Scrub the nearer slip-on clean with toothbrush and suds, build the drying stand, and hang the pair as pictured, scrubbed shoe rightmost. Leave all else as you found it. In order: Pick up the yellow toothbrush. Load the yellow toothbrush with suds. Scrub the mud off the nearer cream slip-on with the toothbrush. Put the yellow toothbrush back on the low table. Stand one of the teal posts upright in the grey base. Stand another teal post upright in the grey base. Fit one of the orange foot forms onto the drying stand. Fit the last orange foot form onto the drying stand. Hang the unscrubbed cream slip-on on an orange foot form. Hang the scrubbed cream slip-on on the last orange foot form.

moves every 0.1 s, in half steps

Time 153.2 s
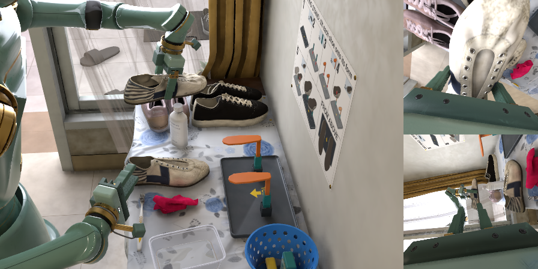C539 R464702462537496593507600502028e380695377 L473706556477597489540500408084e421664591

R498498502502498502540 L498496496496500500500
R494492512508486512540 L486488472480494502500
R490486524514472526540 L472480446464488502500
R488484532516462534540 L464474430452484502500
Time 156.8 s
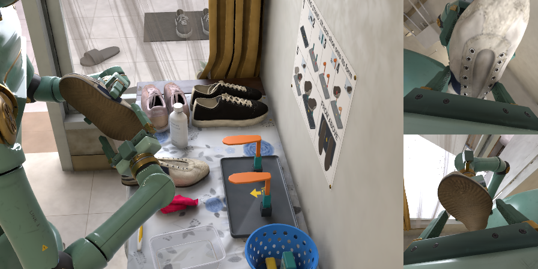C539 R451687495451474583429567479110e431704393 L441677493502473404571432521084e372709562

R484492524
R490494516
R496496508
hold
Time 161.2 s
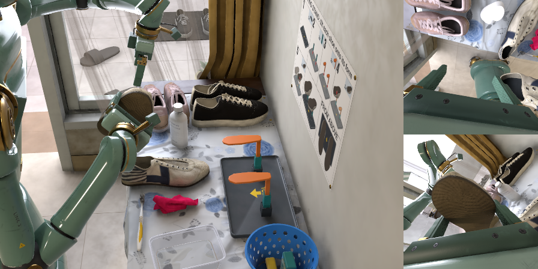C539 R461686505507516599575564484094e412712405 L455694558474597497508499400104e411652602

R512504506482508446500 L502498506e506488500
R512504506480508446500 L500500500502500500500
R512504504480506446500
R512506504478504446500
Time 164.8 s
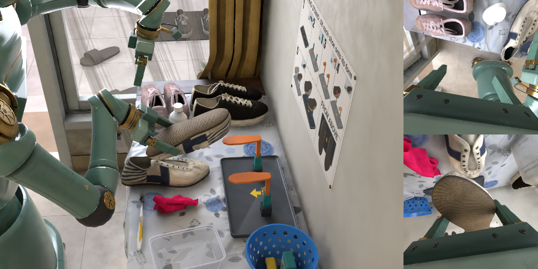C539 R485717511581558508491499600094e444702436 L455694559474597498508500400104e412651602

hold
R510508498
R522520496
R532526496500502498500
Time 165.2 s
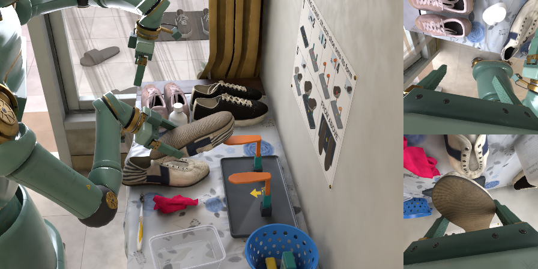C539 R488719511581558508491499600094e445701435 L455694559474597498508500400104e412651602

R532522498
R534514500
R538506500
R540500500
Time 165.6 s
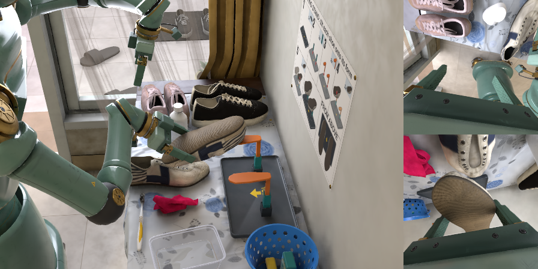C539 R497723511581558507492499600094e450699434 L455694559474597498508500400104e412651602

R538496502
R538494502
R538494502500500500500
R536494502500500504500
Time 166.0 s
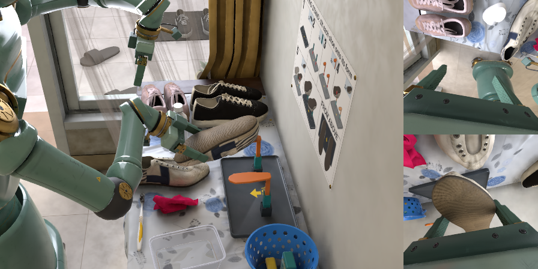C539 R505723512581558507492499600094e454695435 L455694559474597498508500400104e412651602

R534492504500500510500
R530490502498500520500
R526490502498500530500
R524490502498500538500e524470520
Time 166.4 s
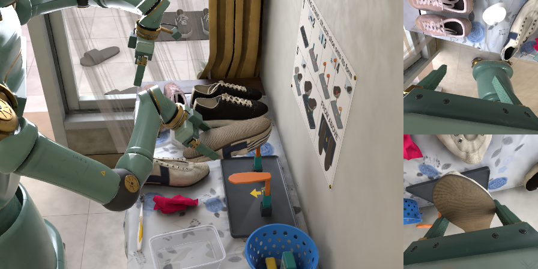C539 R512722513569572506492499600094e458691437 L455695559474597498508500400104e412651602

R524486502498500540500
R522488502498500534500
R522492502498500524500
R520496502498500514500
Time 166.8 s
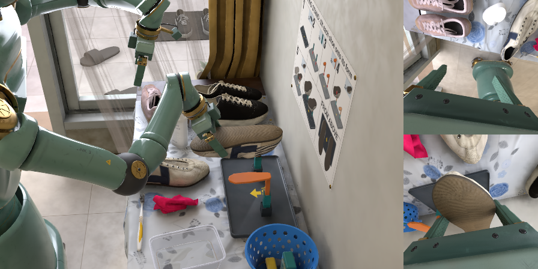C539 R516720513552585505492499600094e463684442 L455695559474597498508500400104e412651602

R514500500500500508500
R508504500500500504500
R504504500
hold
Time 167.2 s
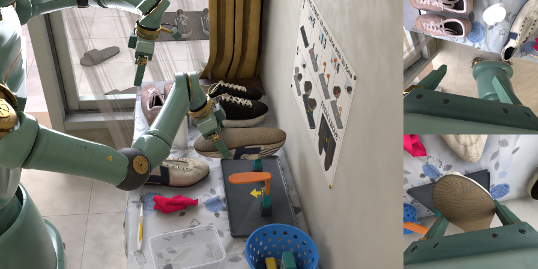C539 R519722513548588505492499600094e464682444 L455695559474597498508500400104e412651602

hold
hold
R498498498500500500517 L498498500500500500493
hold
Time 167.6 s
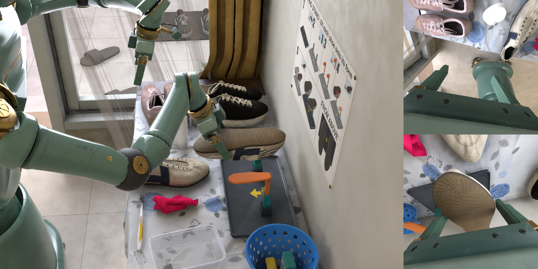C539 R519722513548588505492499600108e464682444 L455694559474597498508500400097e412650602

hold
hold
hold
hold
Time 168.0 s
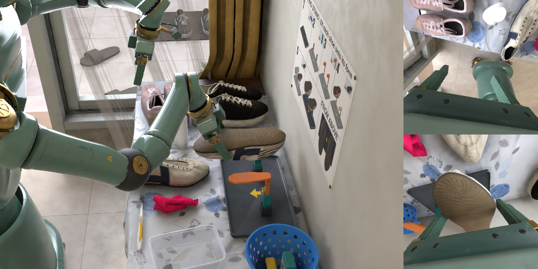C539 R518722513548588505492499600110e464682444 L455694559474597498508500400097e412650602

R490482500
R472450498
R456428494504502502500 L500502496500500498500
R448424486510504508500 L502506492
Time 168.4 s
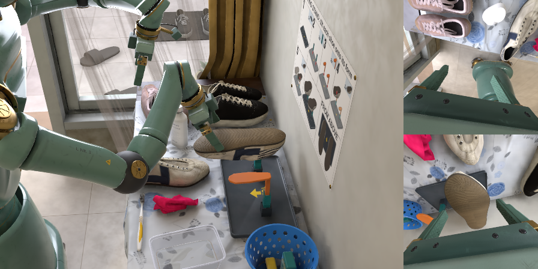C539 R513713513547588506492498600110e463684443 L455695559474597498508500400097e412651602

R442436476518506518500 L508516478500500496500
R438448466526510526500 L514532460500500494500
R434456460532514534500e472536480 L522548440500500490500
R434458456534516540500e498516452 L528560426500500486500
